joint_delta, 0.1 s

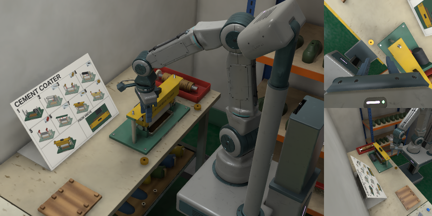R joints 18 2 31 125 -2 53 -43, 407 72 209, 1 -1 -100, 84 -54 1, 46. Torso joints 483. Base. Camera -352 1030 1208, 46 -64 -62, -81 -59 1

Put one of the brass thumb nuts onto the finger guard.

R463533528540478435471500 B500500500
